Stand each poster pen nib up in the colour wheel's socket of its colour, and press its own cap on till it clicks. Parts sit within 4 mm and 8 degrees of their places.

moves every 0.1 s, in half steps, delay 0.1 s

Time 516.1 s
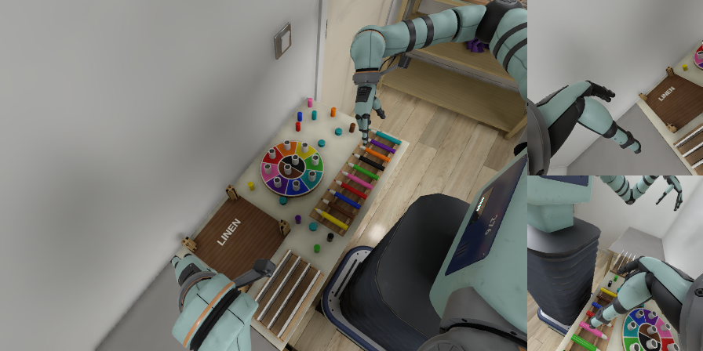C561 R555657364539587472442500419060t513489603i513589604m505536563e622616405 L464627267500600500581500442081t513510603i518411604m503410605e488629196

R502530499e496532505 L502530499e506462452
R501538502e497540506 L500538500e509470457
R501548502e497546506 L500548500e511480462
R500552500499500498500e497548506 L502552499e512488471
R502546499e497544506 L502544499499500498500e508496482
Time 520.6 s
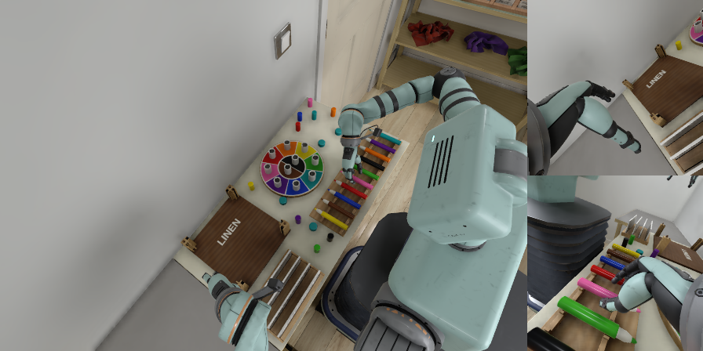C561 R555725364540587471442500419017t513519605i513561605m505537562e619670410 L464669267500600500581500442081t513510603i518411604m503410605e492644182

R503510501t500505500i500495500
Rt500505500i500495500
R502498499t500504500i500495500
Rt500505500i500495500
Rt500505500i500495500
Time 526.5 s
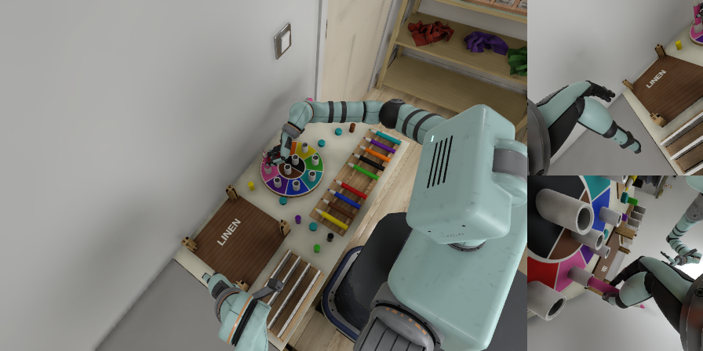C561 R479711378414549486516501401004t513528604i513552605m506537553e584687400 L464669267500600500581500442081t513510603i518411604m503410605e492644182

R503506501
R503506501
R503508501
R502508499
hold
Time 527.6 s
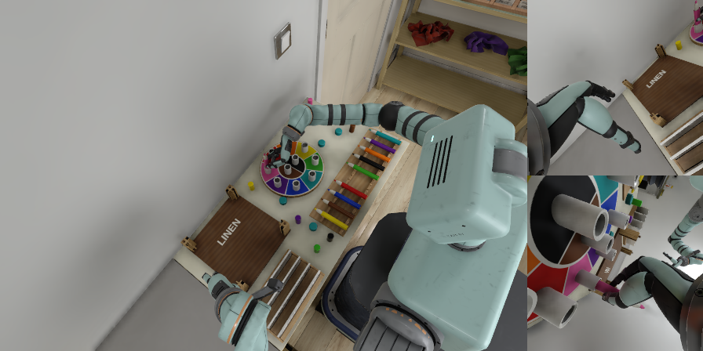C561 R479715378414549486516501401005t513527605i513553605m506537553e584688399 L463669267500600500581500442081t513510603i518411604m503410605e492644182

R516492500t500498500i500502500
R528486501t500497500i500503500
R542474502497502495500t500491500i500509500m500500503
R552460499495506487500t500491500i500507500m500500505
R554448494494510476500i500505500m500499506
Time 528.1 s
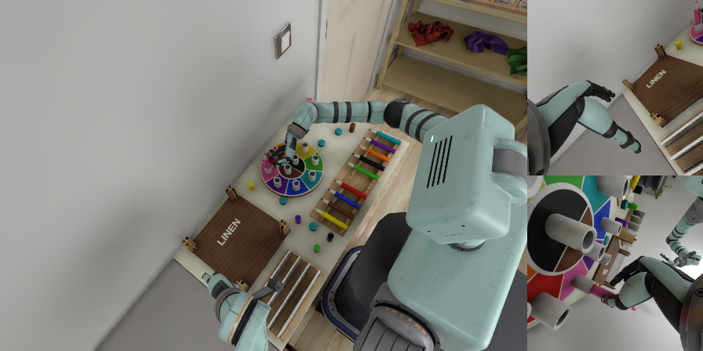C561 R485712378415551487515500401012t513522605i513558605m506537554e589687402 L463669267500600500581500442081t513510603i518411604m503410605e492644182

R552438490492512468500m500500505e528460526
R550434487491512466500m500500504
R549434485491512466500
R550436482490512464500
R552440479490514464500
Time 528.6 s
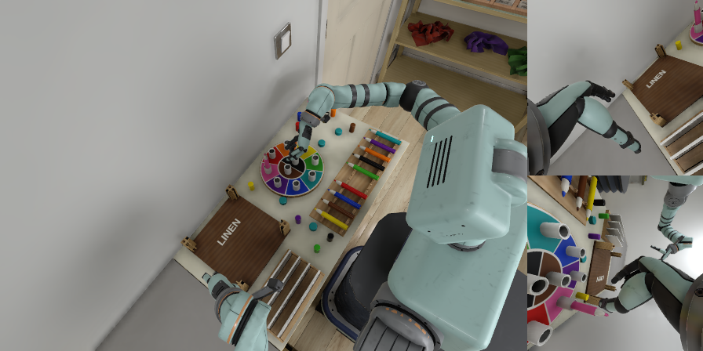C561 R499696376431572492502491400021t513516605i513562605m506536562e598676409 L464669267500600500581500442081t513510603i518411604m503410605e492644182

R557446474492514464500
R562456471492512464500
R566468471490512464500
R568478470491514466500
R571490471490514464500
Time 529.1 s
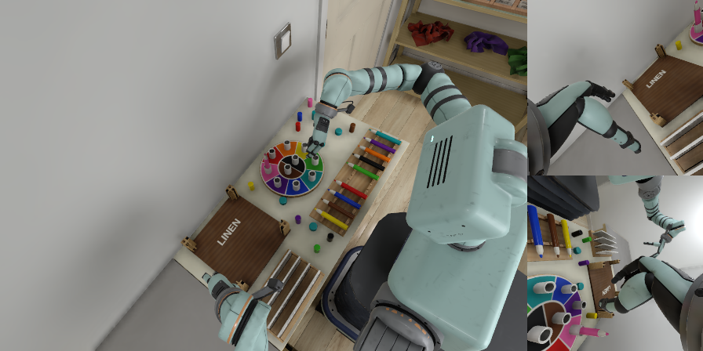C561 R516685369457590493485485402021t513515605i513562605m506536562e604663413 L464669267500600500581500442081t513510603i518411604m503410605e492644182

R571500471490514464500
R568514470490512464500
R565528472490512464500
R557540476490514464500
R550550480490514464500
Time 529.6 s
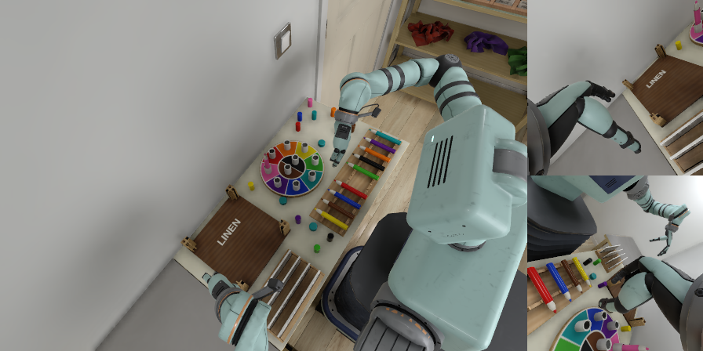C561 R538689360491599488465485407021t513515605i513562605m506536562e615659413 L464669267500600500581500442081t513510603i518411604m503410605e492644182

R539560484493512465500
R531568486493512465500
R524572489491514466500
R519572492491514466500
R512570496493514465500
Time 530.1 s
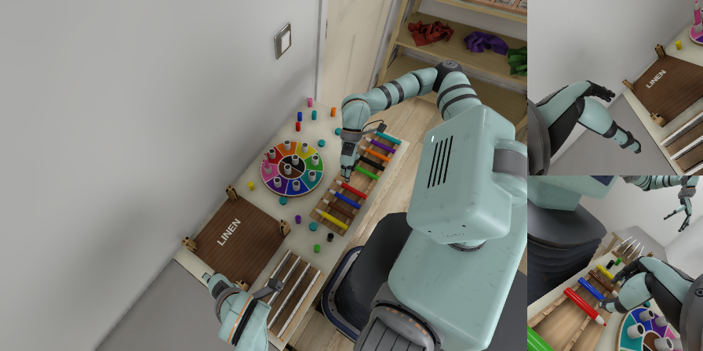C561 R547705356519596480451491413021t513515605i513562605m506536562e616665412 L464669267500600500581500442081t513510603i518411604m503410605e492644182

R508564498495512469500
R504548498496508480500
R502530499497504490500
R502514499500502496500
hold
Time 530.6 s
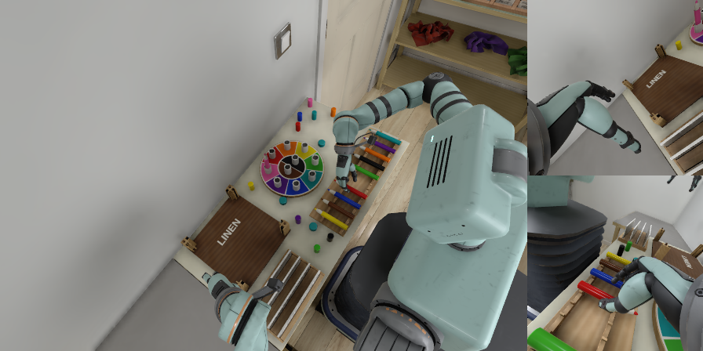C561 R549721356539587471442500419021t513515605i513562605m506536562e612673410 L464669267500600500581500442081t513510603i518411604m503410605e492644182

hold
hold
hold
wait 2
R501516502t500506500i500495500
R499532503500498500500
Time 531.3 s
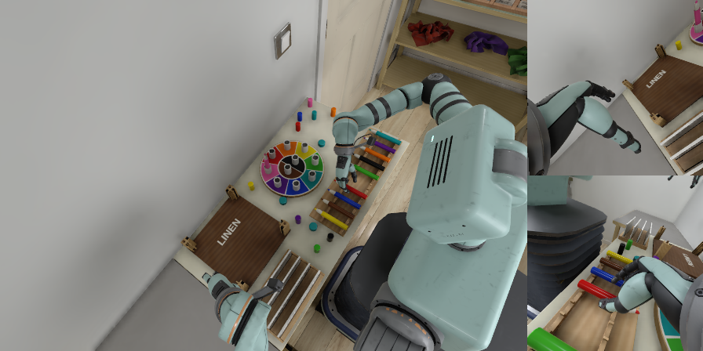C561 R549723356540587472442500419020t513516605i513561605m506536562e612674410 L464669267500600500581500442081t513510603i518411604m503410605e492644182

R500526500
R500510500t499505500i499495500
R502502499t499505500
Ri500495500
Rt500505500i501494500
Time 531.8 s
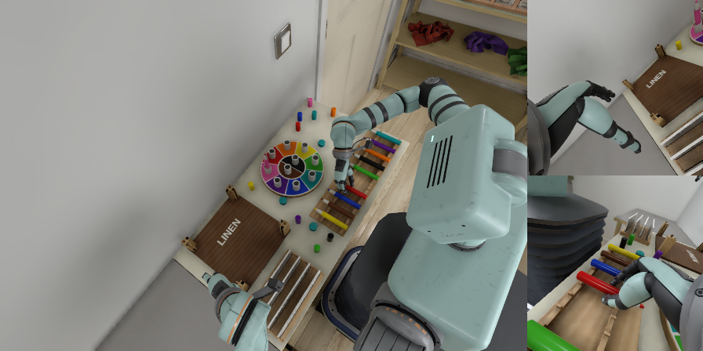C561 R549727356540587472442500418008t512525605i513554605m506536562e611676410 L464669267500600500581500442081t513510603i518411604m503410605e492644182

Rt500505500
Rt500501500i500498500
Rt501505498i501495498
R503494501t501509497i501491497m500500498
R503490501t501512496i501489496m500500497
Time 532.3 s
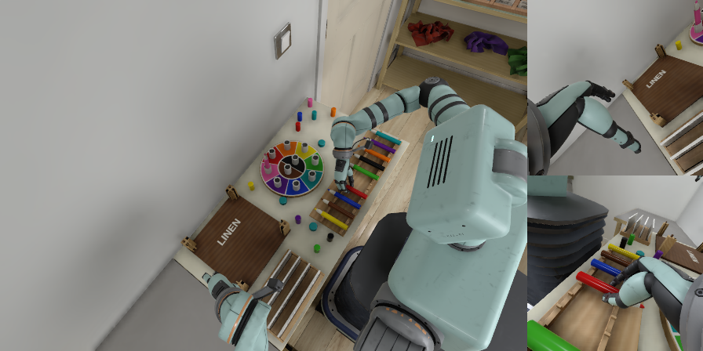C561 R549727356540587472442500418005t513526605i513551605m506536562e611676410 L464669267500600500581500442081t513510603i518411604m503410605e492644182

R500476500501500502500
R498460501503500505500i502489496m500500497
R493442504507498512500m500500497
R486424508510496519500
R477418512514496526500m500500497
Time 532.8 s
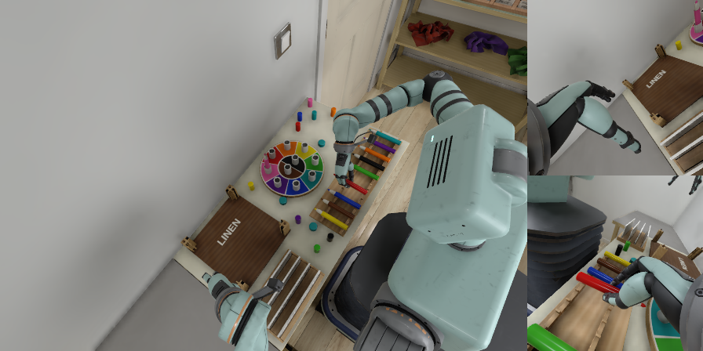C561 R547717357534591476443499418004t513527604i513551605m506536557e612671411 L464669267500600499581500442081t513510603i518411604m503410605e492644182

R468418517515496533500
R462420523516496534500
R459424524517494532500m500500498
R453430527517494532500
R450436529518496533500
